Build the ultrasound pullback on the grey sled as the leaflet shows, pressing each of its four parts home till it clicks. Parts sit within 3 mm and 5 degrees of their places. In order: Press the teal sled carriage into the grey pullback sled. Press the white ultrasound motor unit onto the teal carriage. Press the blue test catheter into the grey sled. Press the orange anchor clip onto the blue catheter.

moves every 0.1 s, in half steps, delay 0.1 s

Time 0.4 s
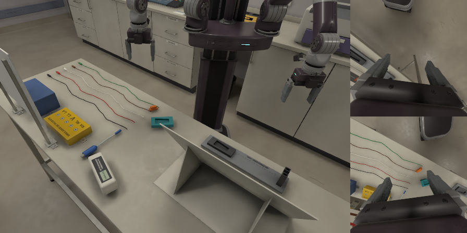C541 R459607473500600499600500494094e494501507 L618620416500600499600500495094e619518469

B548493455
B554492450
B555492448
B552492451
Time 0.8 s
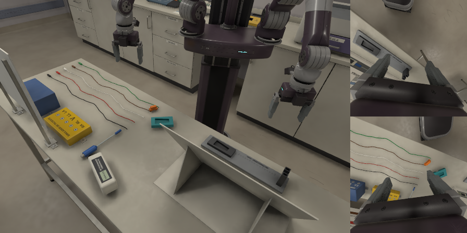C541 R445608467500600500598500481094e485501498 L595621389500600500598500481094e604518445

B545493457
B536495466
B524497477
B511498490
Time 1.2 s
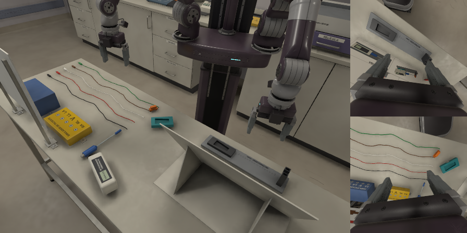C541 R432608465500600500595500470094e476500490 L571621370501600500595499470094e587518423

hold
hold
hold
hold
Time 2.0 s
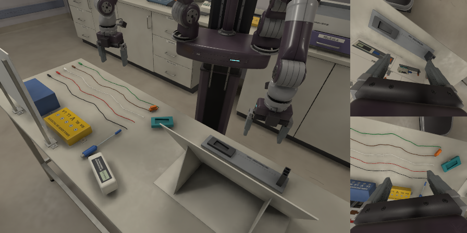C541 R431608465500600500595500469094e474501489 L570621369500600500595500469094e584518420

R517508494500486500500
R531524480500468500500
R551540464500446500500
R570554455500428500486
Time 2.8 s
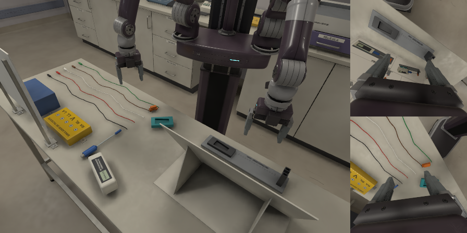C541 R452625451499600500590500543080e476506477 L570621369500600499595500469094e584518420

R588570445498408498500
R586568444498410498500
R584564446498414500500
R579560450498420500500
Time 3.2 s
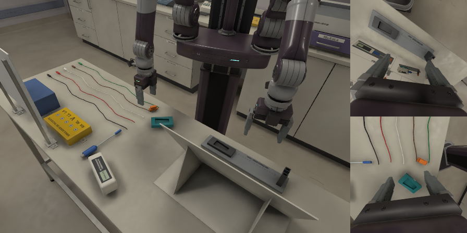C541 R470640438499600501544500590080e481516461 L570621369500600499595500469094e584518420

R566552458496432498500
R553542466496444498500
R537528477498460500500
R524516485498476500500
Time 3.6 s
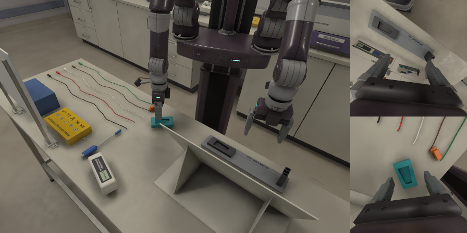C541 R483651429499600500499500600080e489526450 L570621369500600499595500469094e584518420

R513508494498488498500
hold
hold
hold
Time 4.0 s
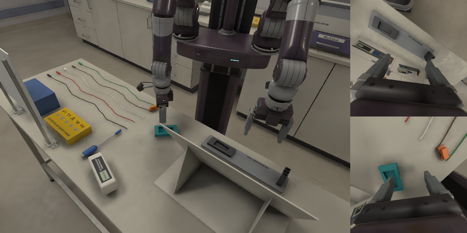C541 R485653428500600499491501600080e491528447 L570621369500600500595500469094e584518420

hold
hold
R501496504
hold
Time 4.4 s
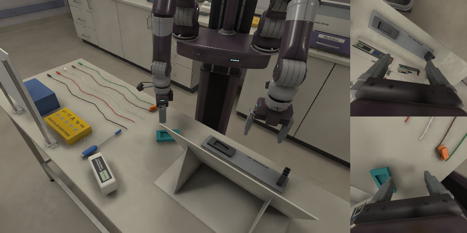C541 R485653428500600499491501600080e491528448 L570621369500600500595500469094e584518420

hold
hold
R506498485
R513500465
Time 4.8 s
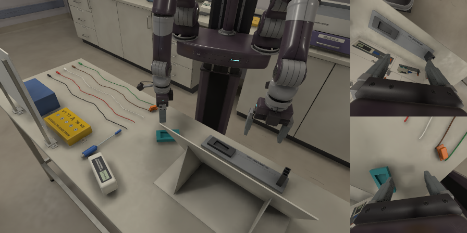C541 R485652428500600499491501600080e491528448 L570621369500600500595500469094e584518420

R519500444
R523500428
R523500428
R522500440
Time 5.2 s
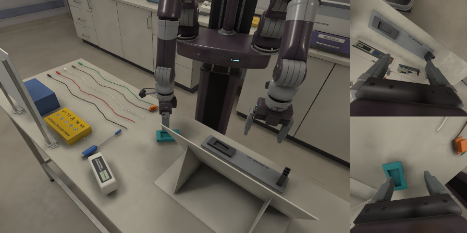C541 R490653415500600500491500600080e495531444 L570621369500600499595500469094e584518420

R515498460
R510498473
R504498488
R502498498
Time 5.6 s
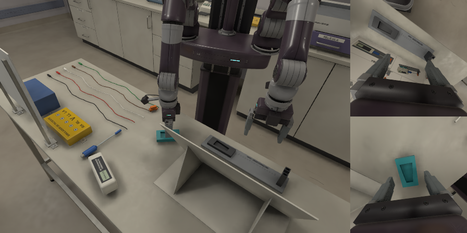C541 R492653406500600499491501600080e498534441 L570621369500600499595500469094e584518420

hold
hold
R500516502
R500534502
R500546502
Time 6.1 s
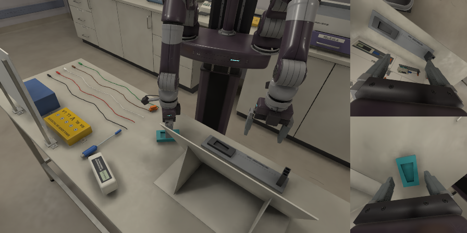C541 R493654406500600499491501600080e498535440 L570621369500600500595500469094e584518420

R500546502
R500536502
R500524502
R500512502
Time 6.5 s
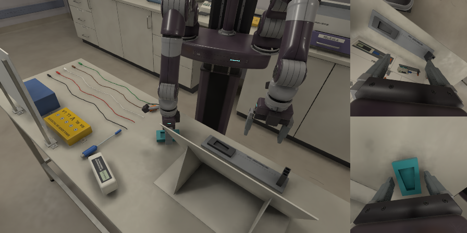C541 R493663406500600500491500600080e498543437 L570621369500600500595500469094e584518420

hold
hold
hold
R500498502500500502460
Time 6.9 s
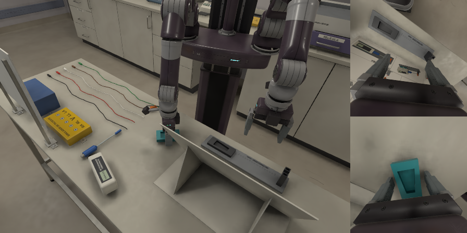C541 R492665406500600499491501600080e498545437 L570621369500600500595500469094e584518420

R500500502500500502460
R502500502500500500460
R502500502500500500490
R500500502500500500490
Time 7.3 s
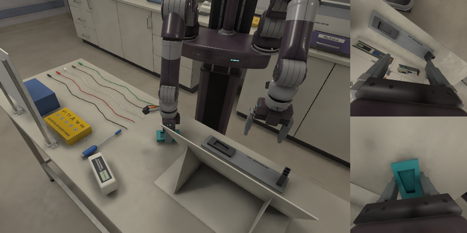C541 R493665406500600499491501600055e498545437 L570621369500600500595500469094e584518420

R500500502500500500490
hold
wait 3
R502482502 L519498496
R508462499500502500500 L539498491
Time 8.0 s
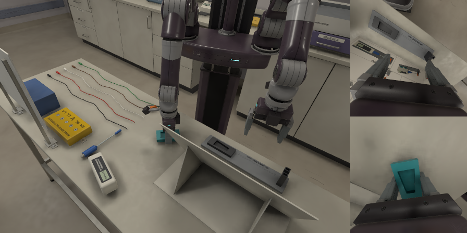C541 R493665406500600499491501600055e498545437 L570621369500600500595500469094e584518420

R529440494500512500500 L556498487
R554430487500522500500 L560498486
R581438480500532500500 L550498488
R600454474500540500500 L533498492
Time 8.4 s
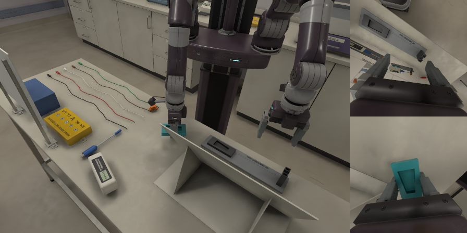C541 R500653404499600499502501600055e503536439 L582621365500600500595500469094e590518418

R608468472500544498500 L516498498
R610478472500544498500
R613484470500546498500
R610490472500546498500
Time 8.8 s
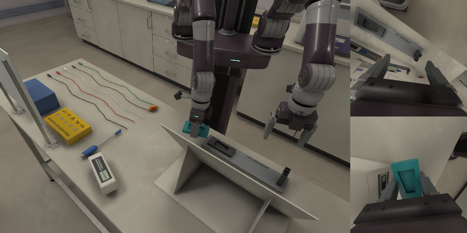C541 R524647398499600500534501594055e517533440 L585621364500600500595500469094e592519418

R604498473498542498500
R592508477498536498500
R567522484498528498500
R539530491498516498500
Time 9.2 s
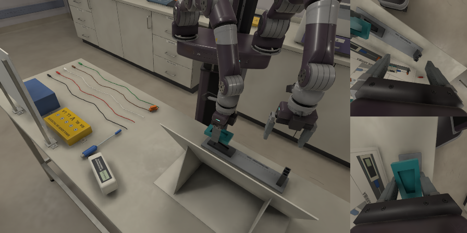C541 R545647392499600500559500581055e530539439 L585621364500600500595500469094e592519418

R517532496500508498500
R504524501
R500512502498500500500
hold
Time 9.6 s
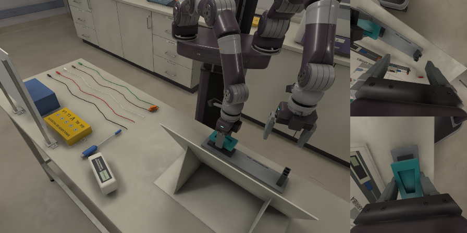C541 R548654391500600500563500577055e533546437 L585621364500600500595500469094e592519418

hold
hold
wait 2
L498496504
R498498504
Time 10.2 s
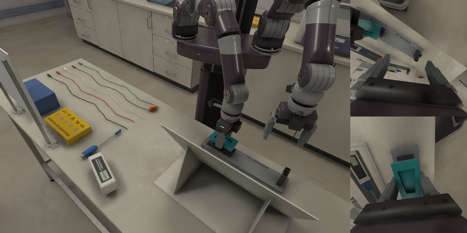C541 R548654391500600500563500578055e533546437 L585621364500600500595500469094e592519418

L498496504
hold
hold
R498508502500502500500
R498520502
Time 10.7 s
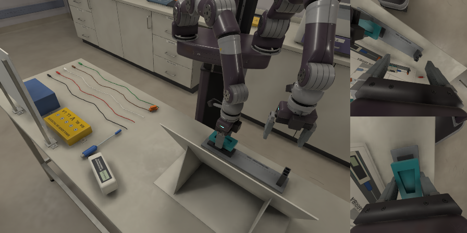C541 R548654391500600500563501578055e533546437 L585621365500600500595500469094e592519418

R498522502
R499520504
R499520504
R499522504
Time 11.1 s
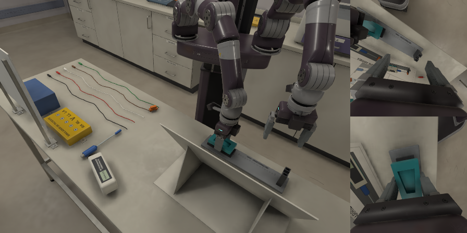C541 R548658391500600500564500577055e534550436 L585621365500600500595500469094e592519418

R498522502
R498526504
R498528504
hold
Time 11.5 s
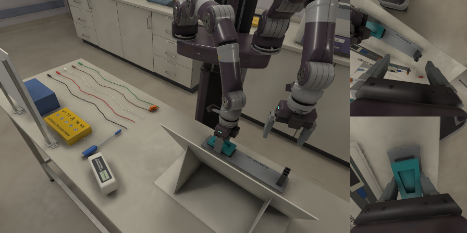C541 R548661391500600499564500577055e534552436 L585620365500600499595500469094e592519418

R498516504
R498506504
R498498504
R498490504
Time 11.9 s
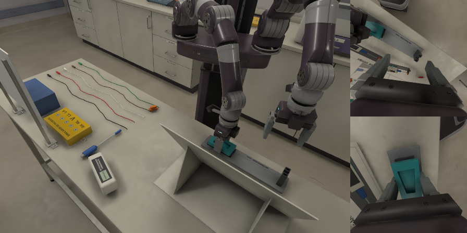C541 R548661391500600500564500577055e534552436 L585621365500600500595500469094e592519417

hold
hold
R500492502
hold
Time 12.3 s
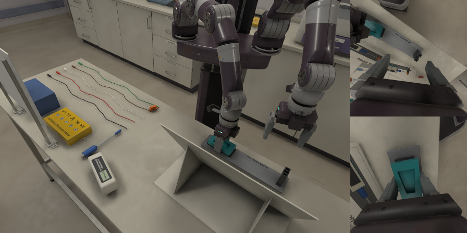C541 R548660392499600500564500577055e534551436 L585621364500600500595500469094e592519418

hold
R500500502
R500502502
R500502502
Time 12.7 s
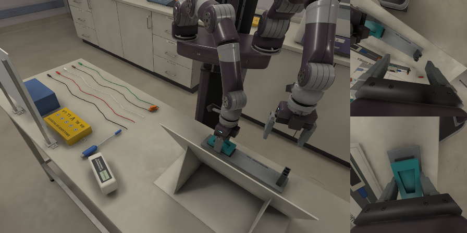C541 R548660391499600500564500577055e534551436 L585621365500600500595500469094e592519418

R500498502500500500520
hold
hold
hold
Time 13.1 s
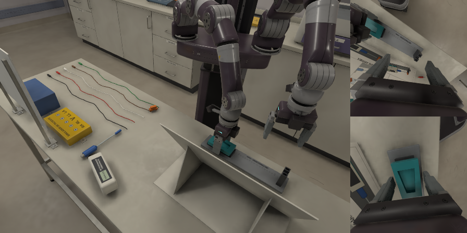C541 R548660391500600500564500577075e534551436 L585621365500600500595500469094e592519418

R498496504 L499498506
R498482504 L508498519
R497462506 L519498537
R497436520 L535496559
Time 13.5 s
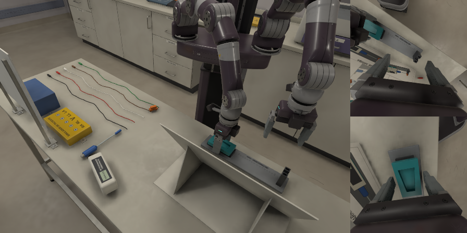C541 R548658391500600500564500577075e533550436 L586621367500600500595500469094e592518418

R495418538 L548496581
R490416563 L558496596
R485430587 L561496603
R484448595 L561498603
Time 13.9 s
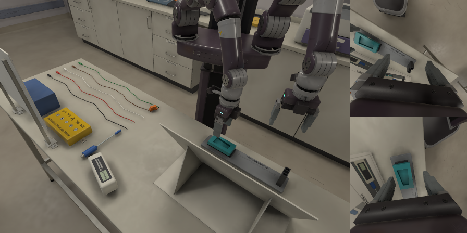C541 R547642401500600499564501577075e532534442 L597621384500600499595500469094e598510426

R484464595 L561498603
R487478585 L560498598
R489486569504500502500 L555498590
R492492549 L547498577
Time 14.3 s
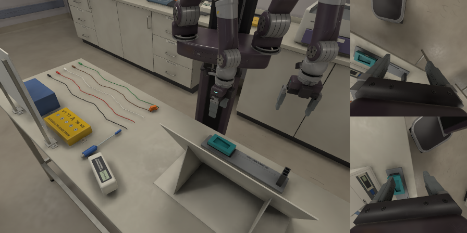C541 R544636417500600499564501577075e531520453 L609621402500600499595500469094e605503437

R494496533 L537498559
R496498518 L525498543
L514498530
L506498515
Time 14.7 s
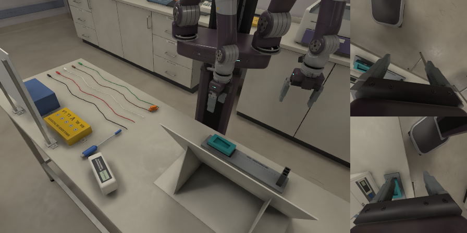C541 R543635425499600500564501577075e531517456 L617621416500600499595500469094e610500444

hold
hold
hold
B503499498
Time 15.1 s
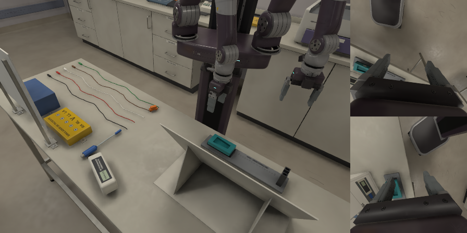C541 R543635425499600500564500577075e531517456 L618621417500600500595500469094e610500445

B510496494
B521491488
B532485482
B541480476
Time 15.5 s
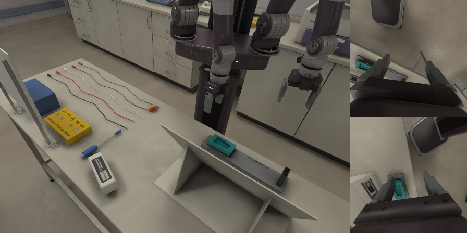C541 R537634421498600500566501575075e527517453 L612621412500600499594500467094e606500440

B550477471
B556474468
B558473466
B560471464
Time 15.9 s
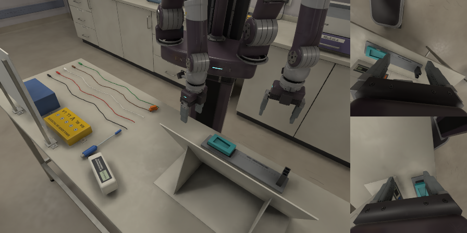C541 R512635406499600500572500569075e507517440 L586621390500600500591500458094e585500421

B559472465
B556473467
B552476469
B544479474
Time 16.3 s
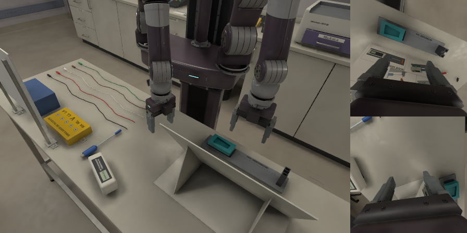C541 R483635392499600501579500562075e481517426 L555621368500600500586500449094e556500399

B535484480
B525489486
B513494492
hold
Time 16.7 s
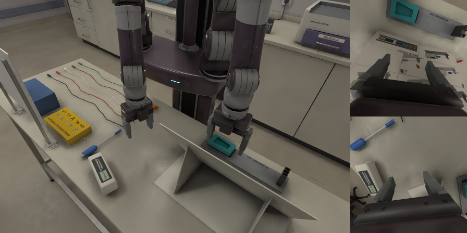C541 R466635385499600501582500557075e465516419 L537621358501600500583499445094e538500388

hold
hold
hold
hold
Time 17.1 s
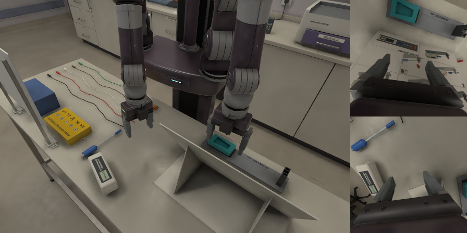C541 R467635386499600500582501557075e463517419 L537621358500600499583500445094e536500387

hold
hold
L501498504
hold
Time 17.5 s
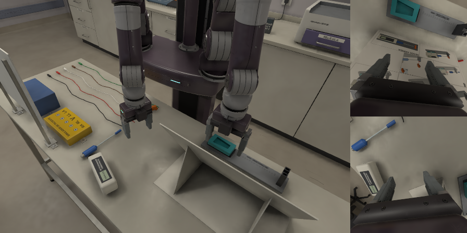C541 R466635385499600501582500557075e463517419 L537621358500600500583500445094e536500387

hold
R494500497500516500500
R487502490500534500500
R480506483500558500500
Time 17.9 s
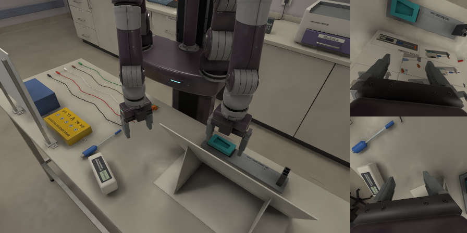C541 R466635385499600501586500551075e463517418 L537621358500600500583500445094e536500387

R475508479500576500500
R471508474498586500500
R469508474498592502503
R469508472500594502500
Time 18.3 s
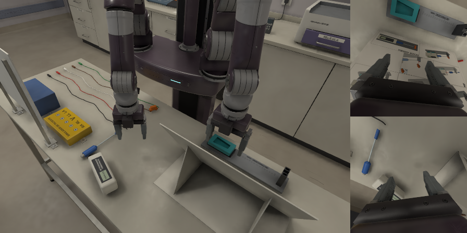C541 R460637379500600501600500496077e460520415 L537621358500600500583500445094e536500387

R469508472500594500500
R469510472498596500500
R469510472498594502500
R469508472498594502500
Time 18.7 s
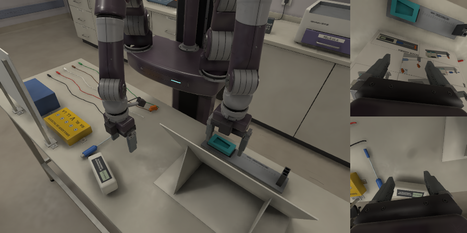C541 R454639373501600501574500432078e455524412 L537621358500600500583500445094e536500387

R469508472498594502500
R469508472498596502500
R469508472498594502500
R469510472498594500500
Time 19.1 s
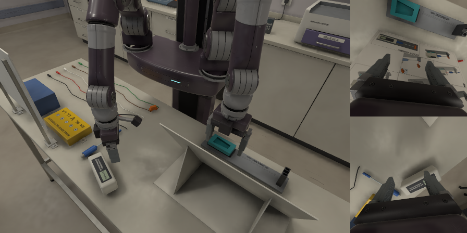C541 R447641366501600501513500401078e451529409 L537621358500600500583500445094e536500387

R467510472498594500500
R469508472498592502500
R471508474500586502500
R476506479500572502500
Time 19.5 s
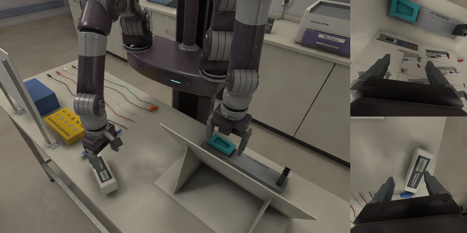C541 R441644360501600500447500415078e447534406 L537621358500600500583500445094e536500387

R482504484498560502500
R487502490498540502500
R491500493498526500500
R494500497500514500500
